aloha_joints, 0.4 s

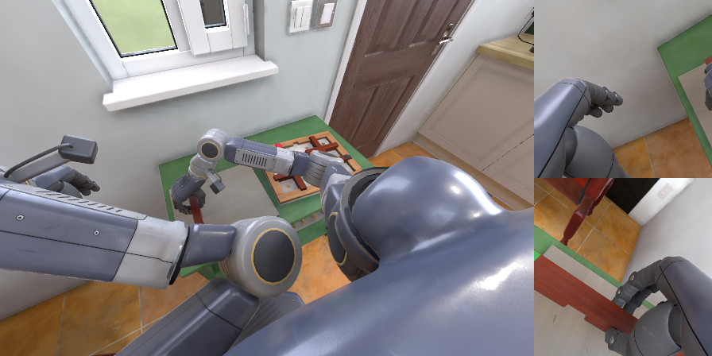R joints 35 58 -75 90 77 -71 -33, 468 -30 844, 0 0 -100, 18 98 0, 18, tips 15 30 124, 24 64 125, 7 63 125, -10 41 60, -21 40 54. L joints -71 87 53 119 -79 -97 -42, 419 119 1061, 0 0 -100, -100 0 0, 96, tips 15 12 123, 21 -106 124, 4 -106 125, -13 -107 122, -28 -104 102. Torso joints 516. Base. Camera 94 -45 1370, 50 -36 -79, -58 -81 0
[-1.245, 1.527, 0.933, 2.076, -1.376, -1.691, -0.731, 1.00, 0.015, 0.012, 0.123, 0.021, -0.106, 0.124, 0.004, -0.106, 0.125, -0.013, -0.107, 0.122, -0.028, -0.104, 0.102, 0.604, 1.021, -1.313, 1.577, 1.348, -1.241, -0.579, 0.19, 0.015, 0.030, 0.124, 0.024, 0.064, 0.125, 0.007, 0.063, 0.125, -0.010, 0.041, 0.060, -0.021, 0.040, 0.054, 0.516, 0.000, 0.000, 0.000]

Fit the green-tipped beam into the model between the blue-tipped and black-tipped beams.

[-1.245, 1.527, 0.933, 2.076, -1.376, -1.691, -0.730, 1.00, 0.015, 0.012, 0.123, 0.021, -0.106, 0.124, 0.004, -0.106, 0.125, -0.013, -0.107, 0.122, -0.028, -0.104, 0.102, 0.618, 1.022, -1.310, 1.582, 1.355, -1.251, -0.588, 0.04, 0.017, 0.046, 0.120, 0.022, 0.056, 0.123, 0.006, 0.054, 0.122, -0.010, 0.042, 0.056, -0.021, 0.042, 0.050, 0.516, 0.000, 0.000, 0.000]
